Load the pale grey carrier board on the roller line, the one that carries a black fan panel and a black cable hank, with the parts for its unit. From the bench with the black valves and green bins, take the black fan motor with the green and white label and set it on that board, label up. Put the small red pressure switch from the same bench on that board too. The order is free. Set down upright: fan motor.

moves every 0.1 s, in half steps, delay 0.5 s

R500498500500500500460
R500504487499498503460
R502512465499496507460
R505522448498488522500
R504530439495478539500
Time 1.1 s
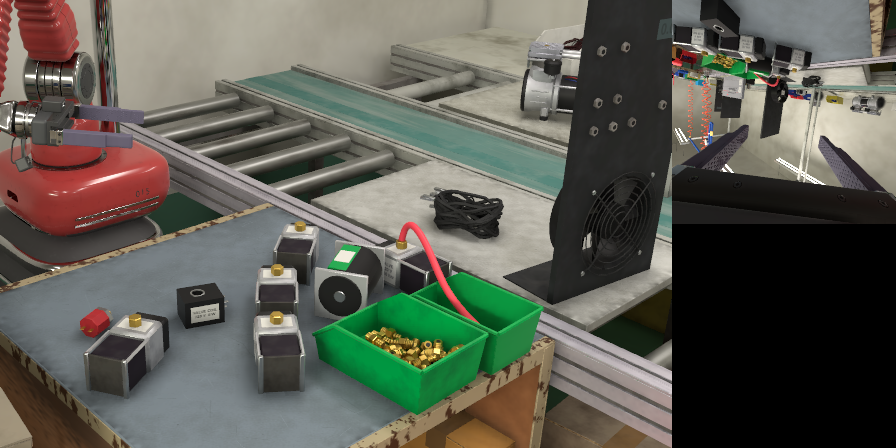C524 R414643662600507505495500600128

R503536440492472549460
R499534446489470553460
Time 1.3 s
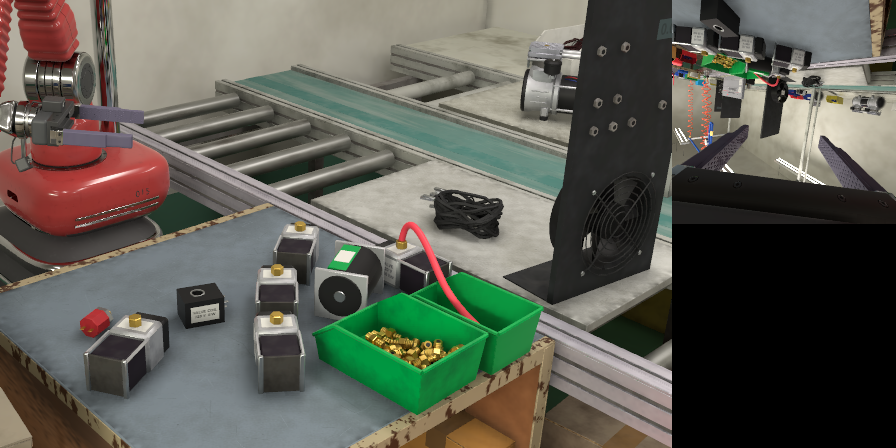C524 R414643661600508505495500600128

R497530450485470553461
R494530449482470552500
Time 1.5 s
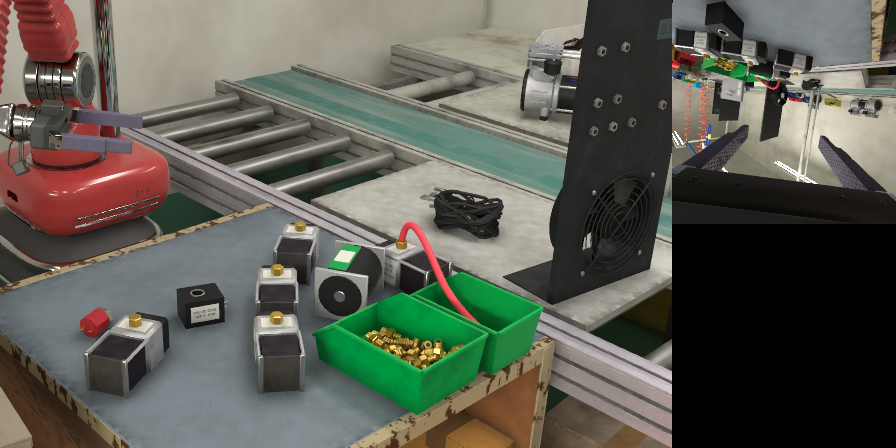C524 R414645658599511507493500600127

R494530449479470551500
R491528448477470550500
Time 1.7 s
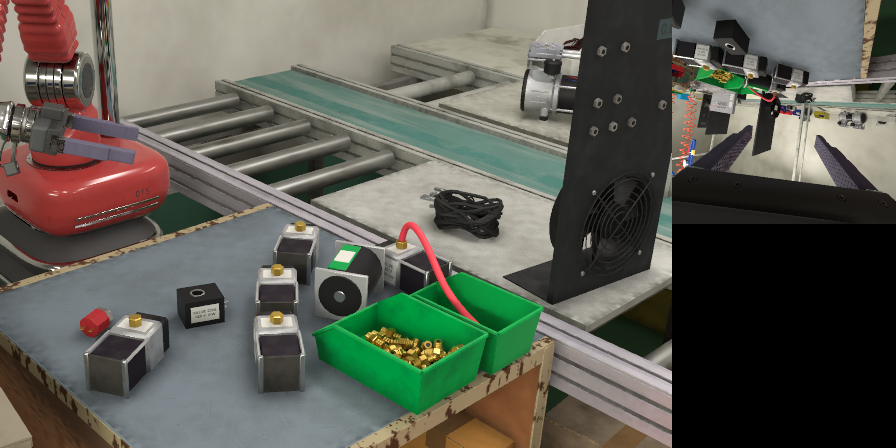C524 R415650649593532519480500598105

R490526446473470548500
R491526444469470545500
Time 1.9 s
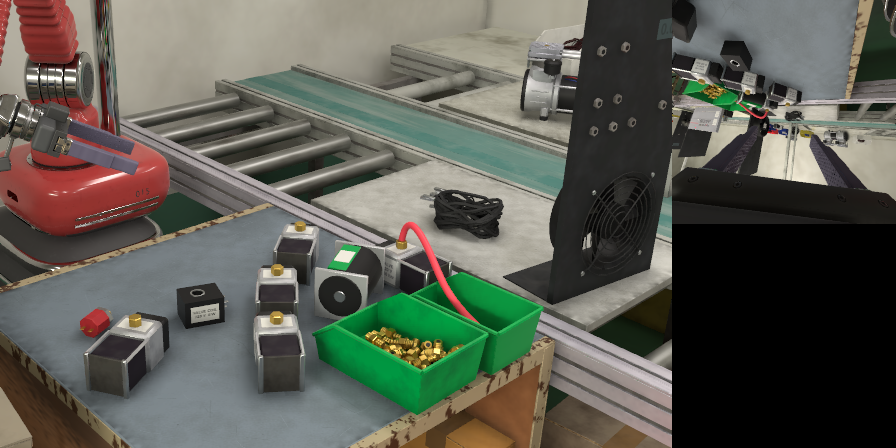C524 R415653645585546526471500596091

R491528444467470544500
R490528442466470543500
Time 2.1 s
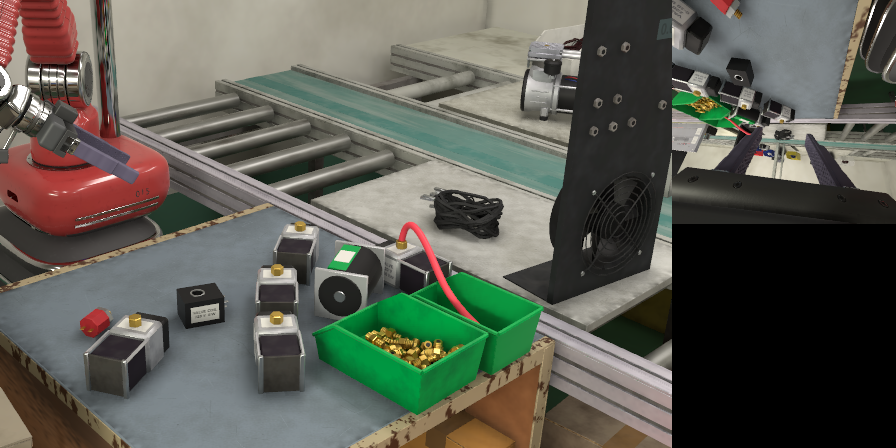C524 R414656640572563531460500592073

R488530443463470542500
R488532443459470539500
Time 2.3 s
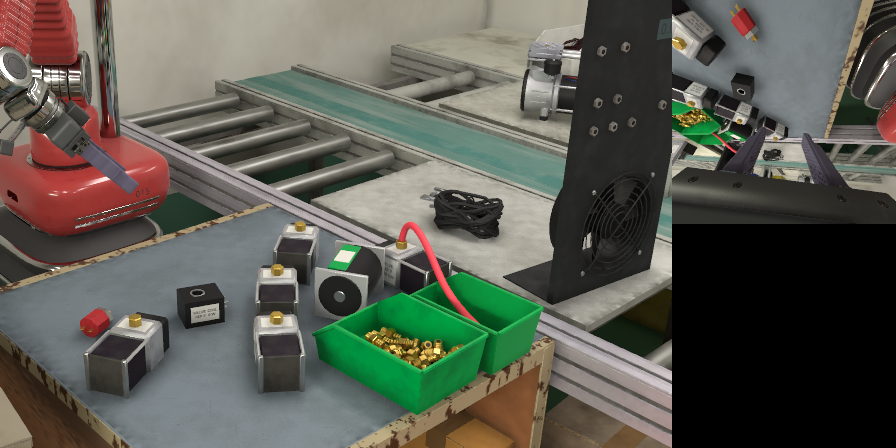C524 R413659634555577532450500587066

R488534443458470536500
R487536444457470534500
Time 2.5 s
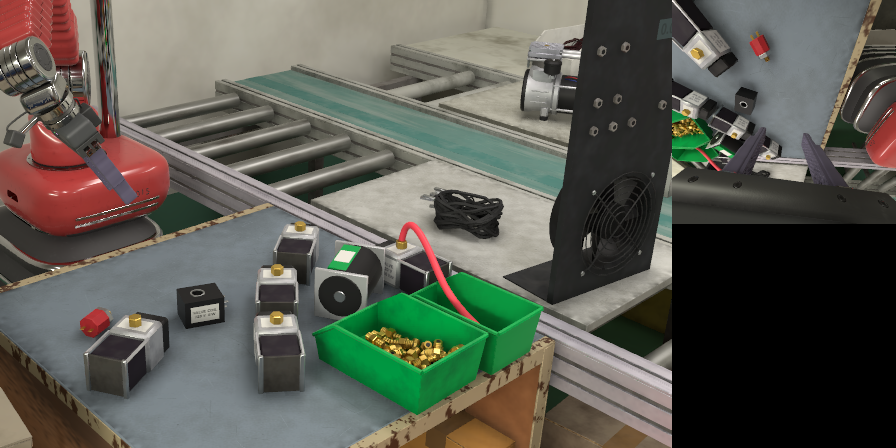C524 R412663626534590526438500579066

R486544442456470532500
R485556440456470527500
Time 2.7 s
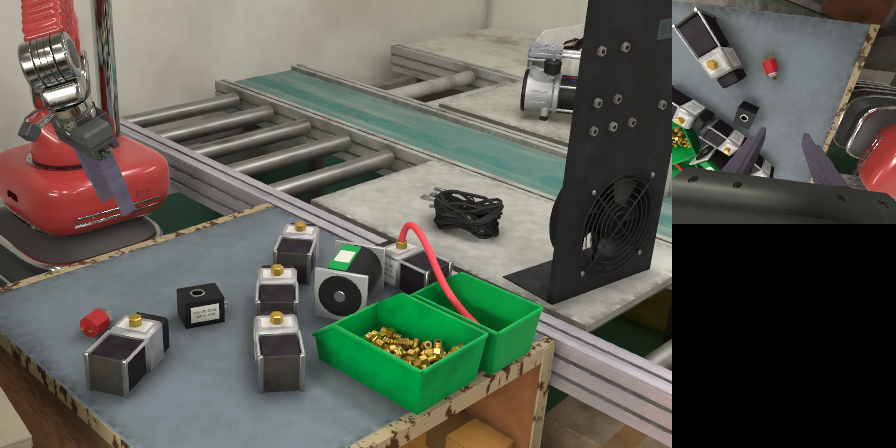C524 R411665621521596520432500573066

R488558450465478520500
R491552469480488510500
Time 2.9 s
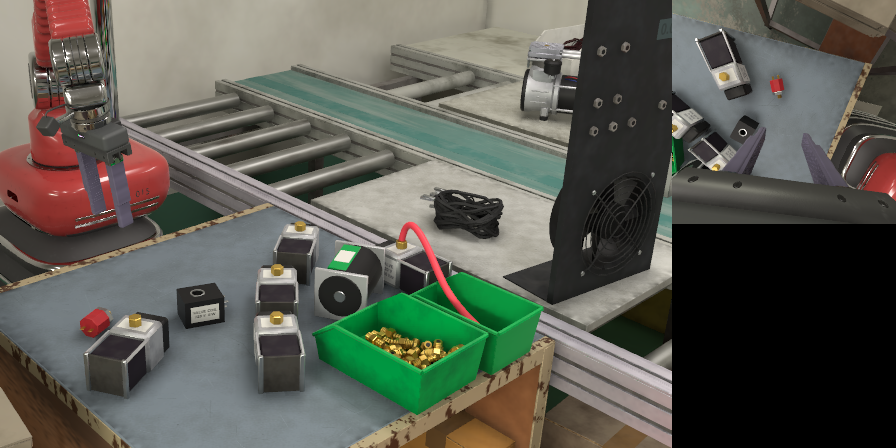C524 R410669615506600507424500565066

R492536484
hold
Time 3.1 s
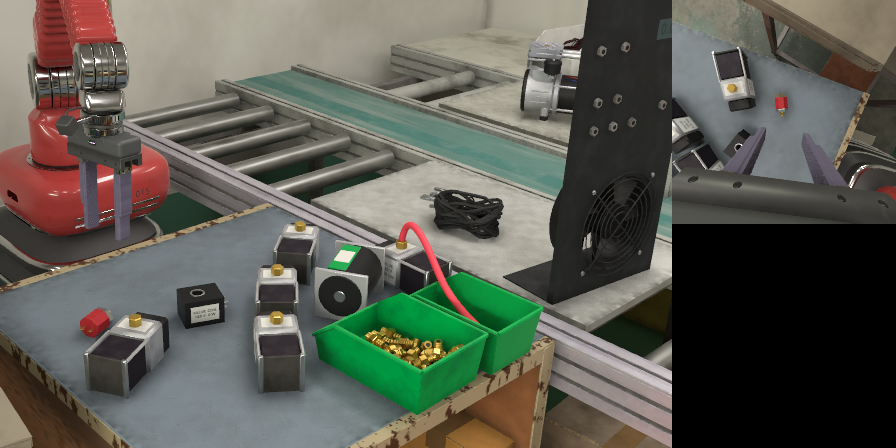C524 R408674607492599487416500554066

R496502502498500501500
hold
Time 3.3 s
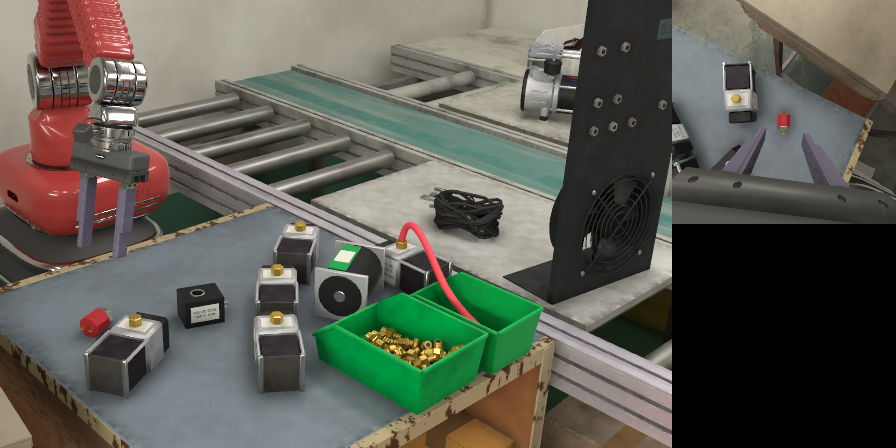C524 R407680601486595473411500546066

hold
R500498500
